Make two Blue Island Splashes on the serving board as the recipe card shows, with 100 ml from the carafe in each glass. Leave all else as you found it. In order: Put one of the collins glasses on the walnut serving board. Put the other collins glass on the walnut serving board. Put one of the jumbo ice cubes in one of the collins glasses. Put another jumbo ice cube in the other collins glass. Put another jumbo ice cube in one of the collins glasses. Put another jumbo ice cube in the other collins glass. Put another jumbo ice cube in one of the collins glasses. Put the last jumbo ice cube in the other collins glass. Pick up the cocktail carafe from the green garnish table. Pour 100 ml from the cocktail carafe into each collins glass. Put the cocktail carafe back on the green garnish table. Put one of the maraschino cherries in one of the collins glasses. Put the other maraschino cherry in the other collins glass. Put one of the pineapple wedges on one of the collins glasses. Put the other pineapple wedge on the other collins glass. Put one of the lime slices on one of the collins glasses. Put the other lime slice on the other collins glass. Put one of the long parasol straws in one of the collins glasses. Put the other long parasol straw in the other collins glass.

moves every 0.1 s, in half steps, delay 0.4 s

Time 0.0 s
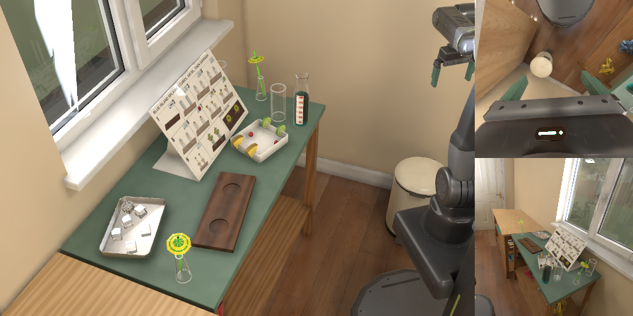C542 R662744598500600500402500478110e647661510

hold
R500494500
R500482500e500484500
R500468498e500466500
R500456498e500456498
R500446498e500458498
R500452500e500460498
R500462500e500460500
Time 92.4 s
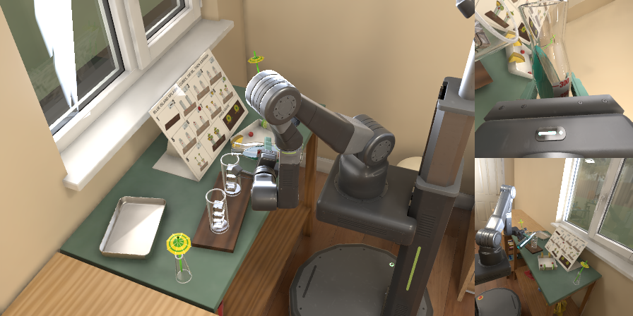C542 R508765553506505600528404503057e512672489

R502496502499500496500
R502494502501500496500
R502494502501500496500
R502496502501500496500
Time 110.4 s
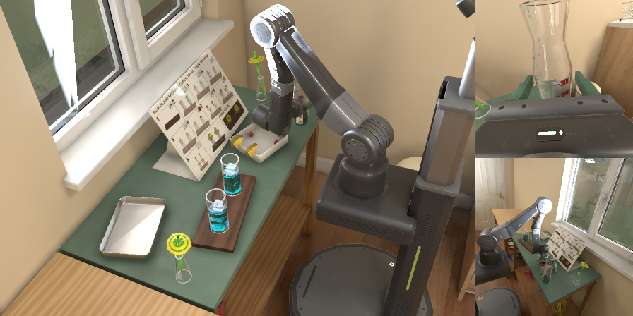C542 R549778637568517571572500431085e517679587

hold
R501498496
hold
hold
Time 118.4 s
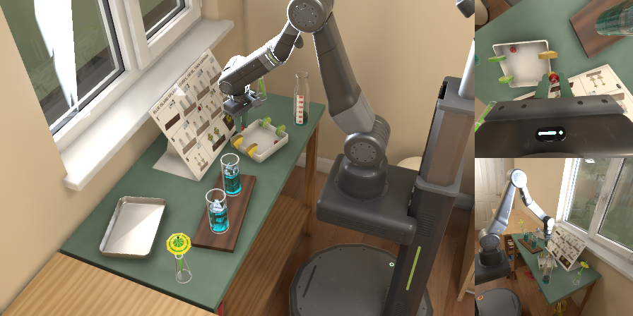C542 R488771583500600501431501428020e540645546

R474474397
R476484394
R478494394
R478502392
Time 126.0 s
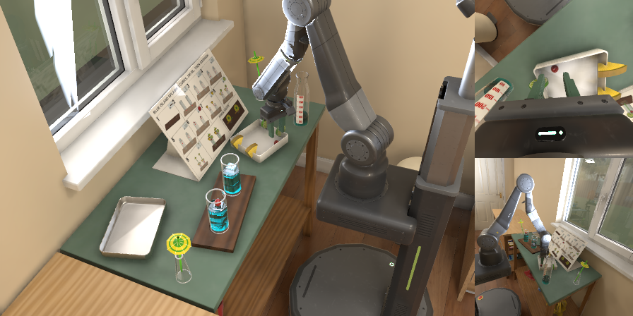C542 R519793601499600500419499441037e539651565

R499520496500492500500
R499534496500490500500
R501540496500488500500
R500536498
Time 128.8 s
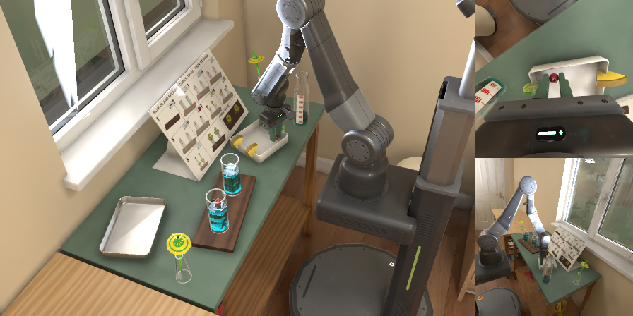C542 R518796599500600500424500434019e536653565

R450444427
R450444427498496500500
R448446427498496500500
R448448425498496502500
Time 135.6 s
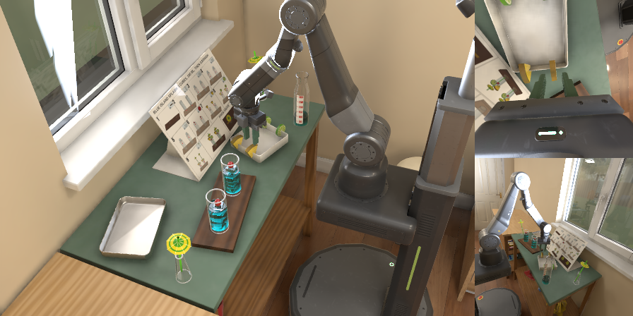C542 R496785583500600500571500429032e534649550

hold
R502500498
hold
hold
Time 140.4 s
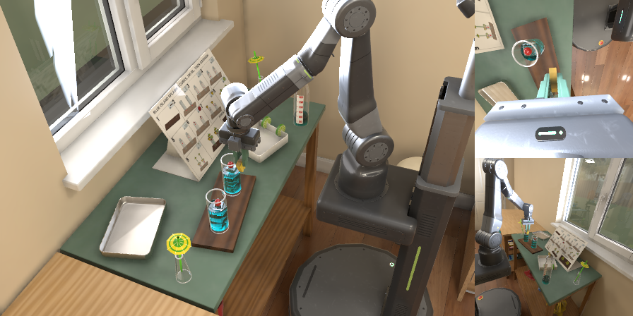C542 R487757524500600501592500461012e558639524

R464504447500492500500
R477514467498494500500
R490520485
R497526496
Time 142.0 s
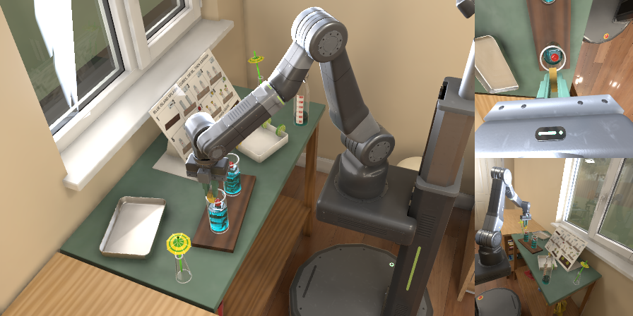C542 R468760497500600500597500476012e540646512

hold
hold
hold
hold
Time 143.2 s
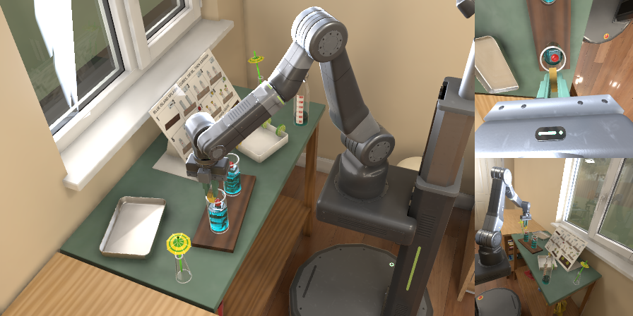C542 R468760497500600500597500476012e540646512

hold
hold
hold
R500506502
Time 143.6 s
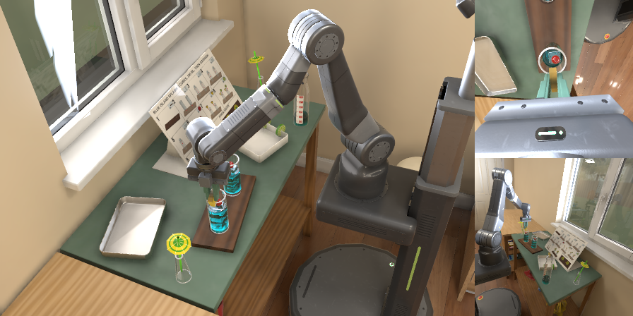C542 R468764497500600500597500476012e538647511

R500512502
R502514502
R504510501
R502504502
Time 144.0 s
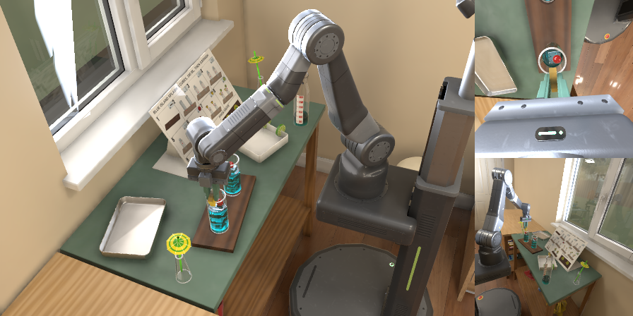C542 R468764497500600500597500476012e538647511

R502502502500500500516
hold
hold
R500500502
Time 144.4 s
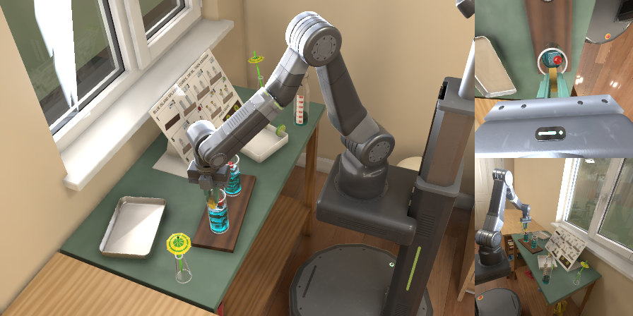C542 R468767497500600500597500476012e537648510

hold
hold
hold
hold
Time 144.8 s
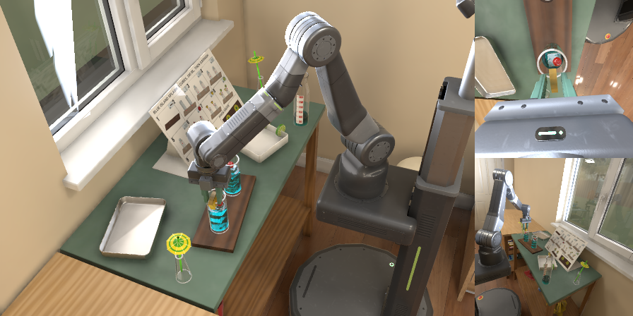C542 R468767497500600500597500476028e537648510

hold
hold
hold
hold
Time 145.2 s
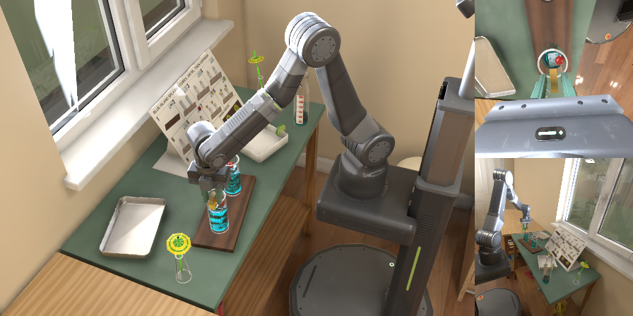C542 R468767497500600500597500476028e536648510

hold
hold
R502482502
R502466502
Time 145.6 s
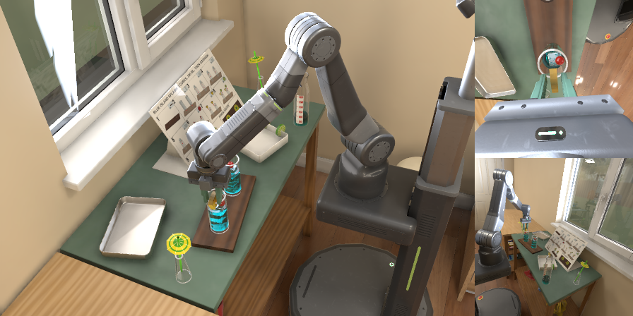C542 R468767497500600500597500476028e536648510

R505460505
R504464512
R506472529500504500500
R510482551500508500500
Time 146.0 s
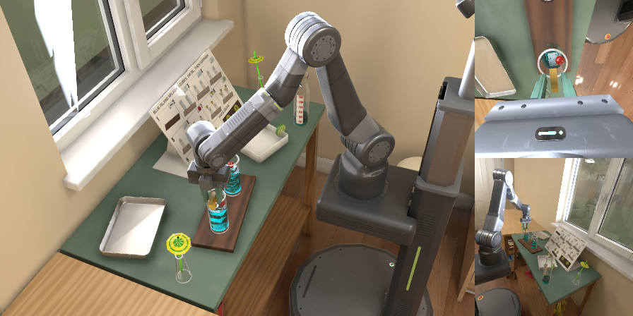C542 R468766497500600500597500476028e537647511

R515488573500510500500
R517494586500512500500
R517498597500514500500
R515500601502516500503
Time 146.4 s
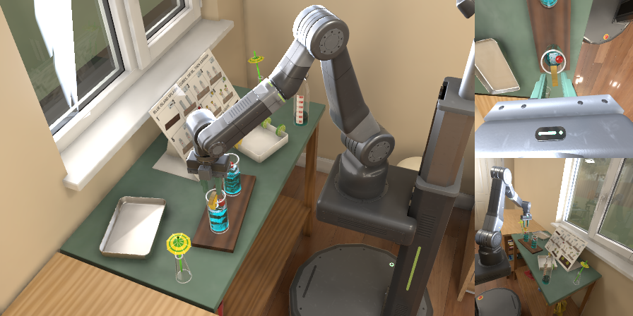C542 R468759499500600500597500476028e542645514

R516504603502516500500
R514506603500514502500
R516508603500514502500
R515510601502516500500
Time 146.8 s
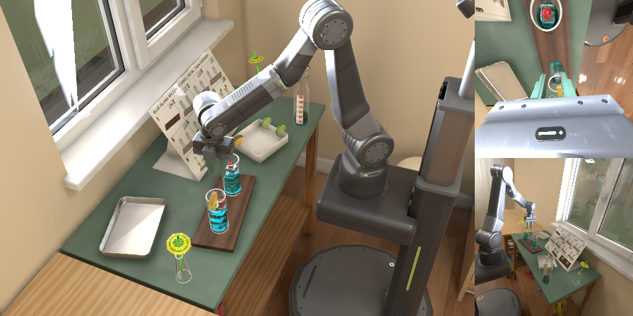C542 R471757518500600499594500466028e545643521

R515516601502516500500
R515522601502516500500
R517530597502514500500
R516538595502514500500
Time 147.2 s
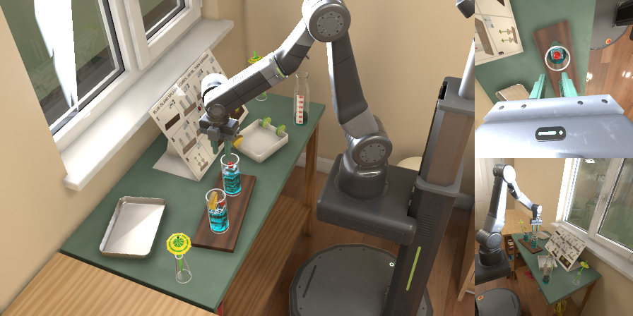C542 R475758541500600499590500456031e546642529

R516544591502516500500
R515548589500516500500
R515548589500514500500
R515548589502512500500
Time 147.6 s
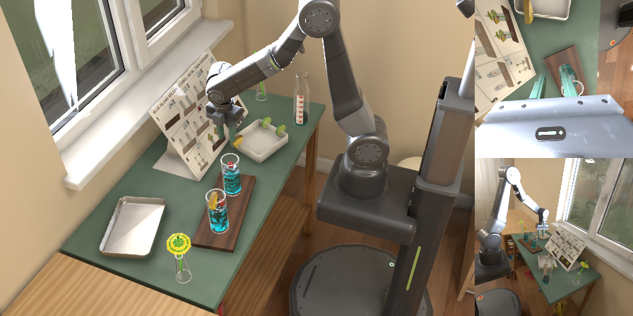C542 R478763563500600500584500445031e542643537

R515546575502512502500
R513544557502510502500
R507536535502506500500
R504530516
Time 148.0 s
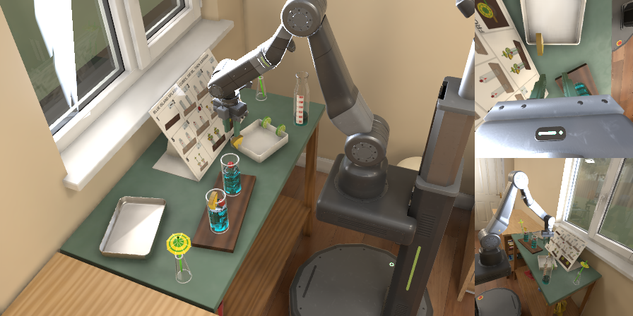C542 R481774583500600499577499436031e534648547

R503518504
hold
hold
hold
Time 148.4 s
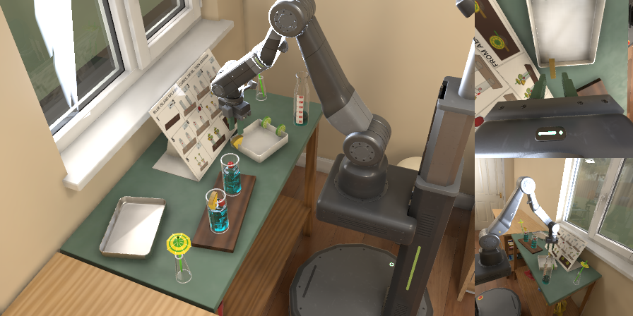C542 R483784596500600500572500431031e528654557

hold
hold
R499500496
hold
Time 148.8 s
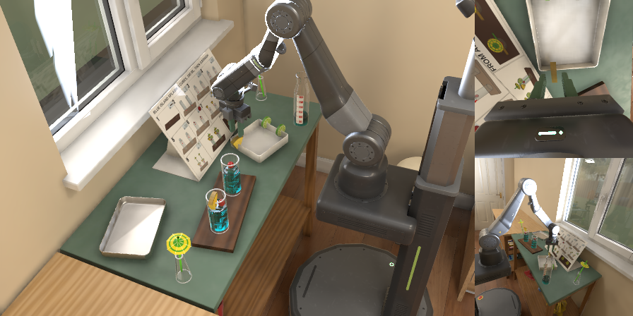C542 R484786596500600500572500431031e526655558

hold
hold
hold
hold
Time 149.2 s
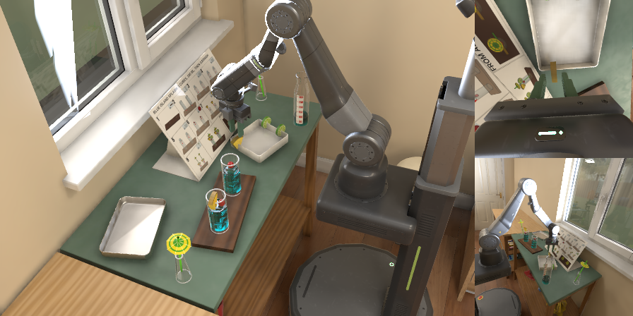C542 R483786596500600500572500431031e526655557

hold
hold
hold
hold
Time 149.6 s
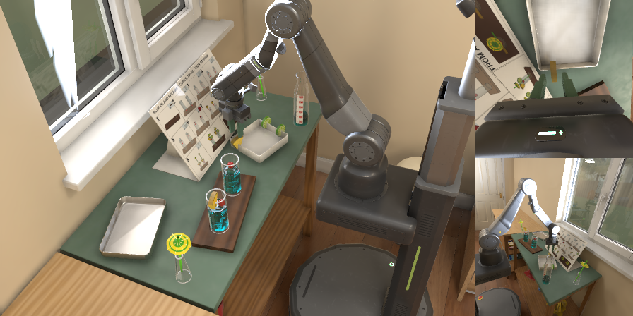C542 R483786596500600500572500431031e526655557

R500508500
R500520500500500500496
R502532500
R502536500500502500495
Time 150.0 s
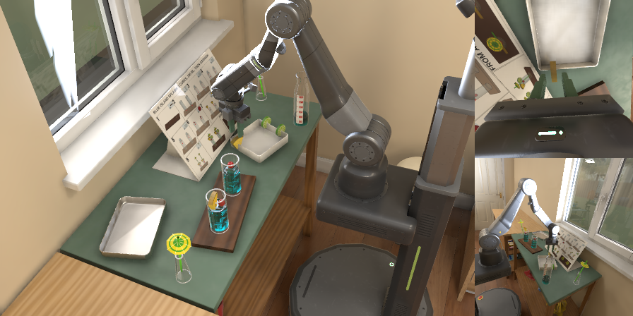C542 R483786596500600500572500431031e526655557

R502530500
R502522500
R502512500
R502504500500500500493
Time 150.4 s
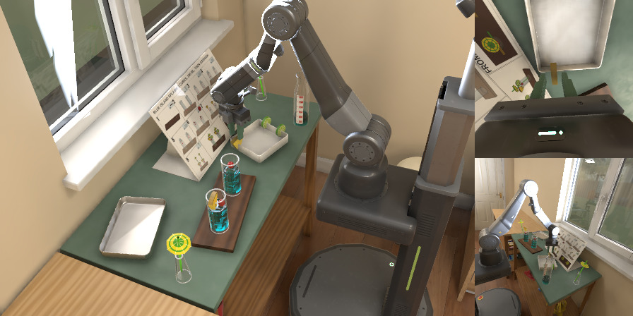C542 R483790596500600500572500431027e523657559

hold
R502500498500500502493
hold
R502500498500500500495
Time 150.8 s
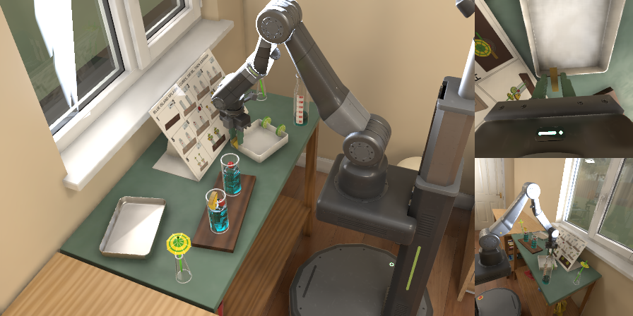C542 R483796596500600500571500430026e520660560

hold
hold
hold
R502486500
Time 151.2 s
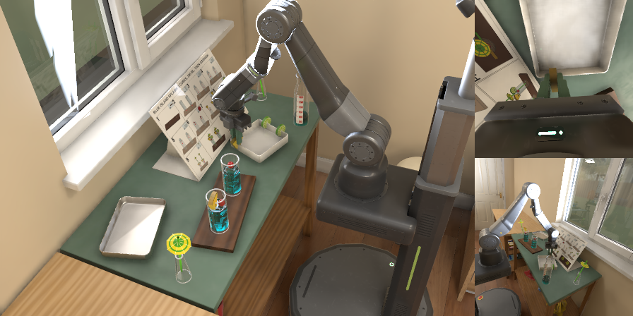C542 R483796596500600500571500430013e520660560

R502472500
R502464498
R499462494500498500500
R498458484500496500500
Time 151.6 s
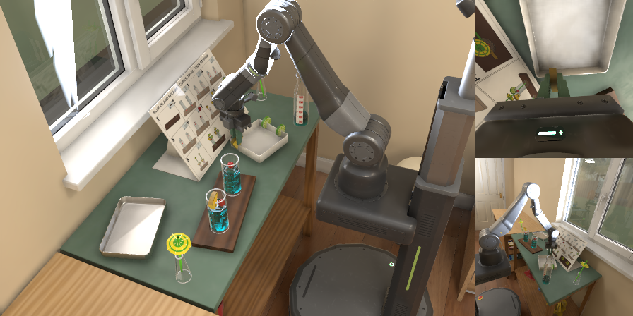C542 R483796596500600500572500430012e520660560

R498450472500492500500
R497444452500488500500
R494438434500482500500
R493434424500480500500
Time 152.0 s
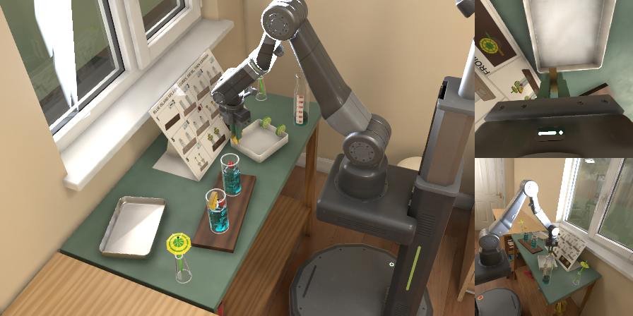C542 R483789596500600500572500430012e524657558

R492434422500480500500
R494434422498478498500
R494436420498478498500
R494440418498478500500
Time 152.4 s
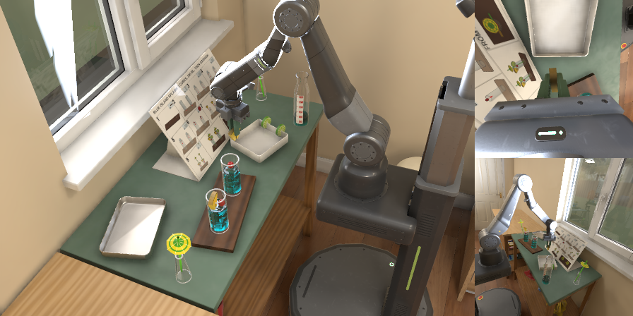C542 R482777586500600500578501437012e532650549

R495446414500478500500
R494458408500478500500
R494472406498476500500
R495486414498478500500
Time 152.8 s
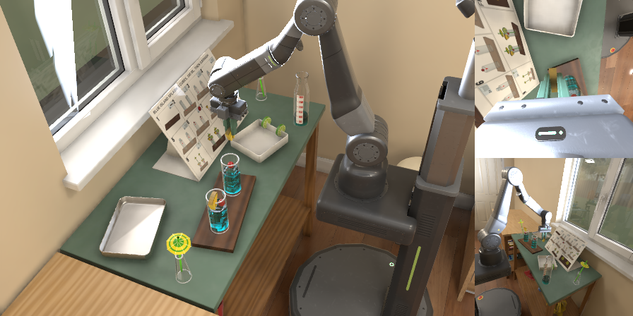C542 R480763569500600500587500451012e543643539

R497498428498484500500
R498512448498490500500
R499520470498494500500
R500526486500496500500
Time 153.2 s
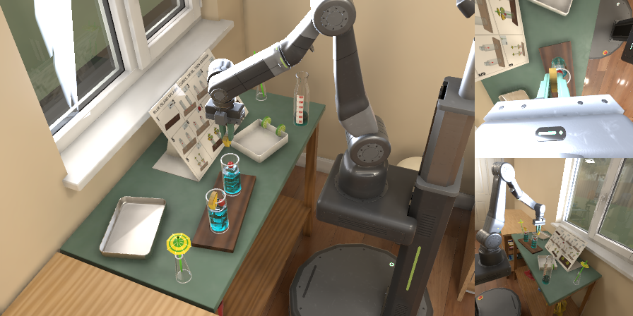C542 R478754549500600501594500467012e551640531

R501526496
R502518500
R502506502
hold
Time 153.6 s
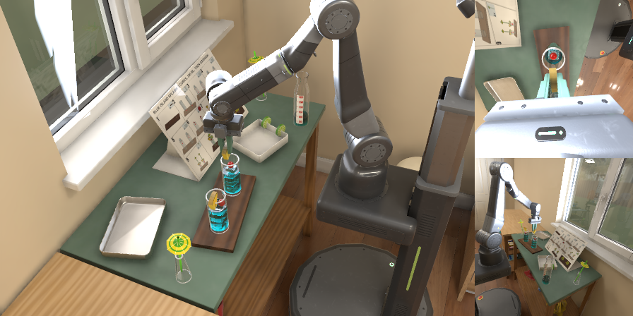C542 R478756537500600500597500476012e550640528

hold
hold
hold
hold
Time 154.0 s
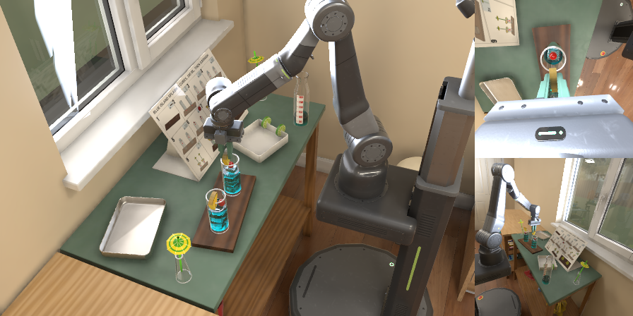C542 R478760536500600500597500476012e548641527

R502500502
hold
R502498502
hold
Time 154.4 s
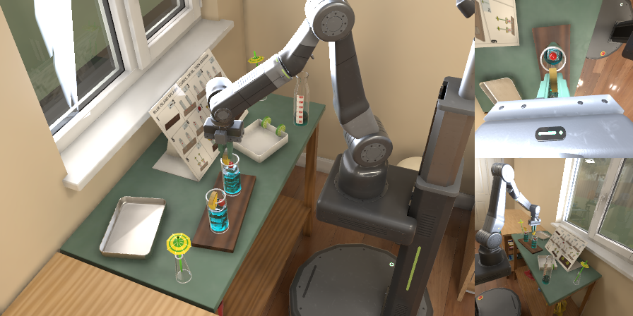C542 R478760536500600500597500476012e548641527

hold
hold
hold
hold
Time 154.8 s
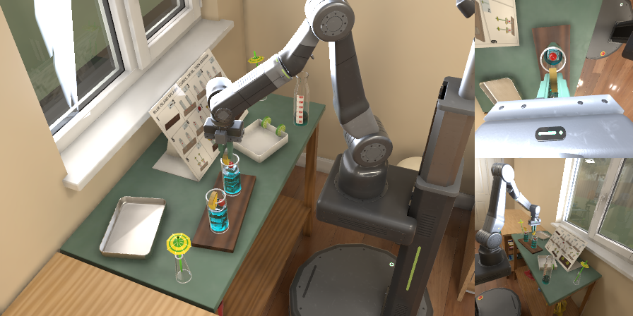C542 R478760536500600500597500476012e548641527

hold
hold
R502502502
R502508502
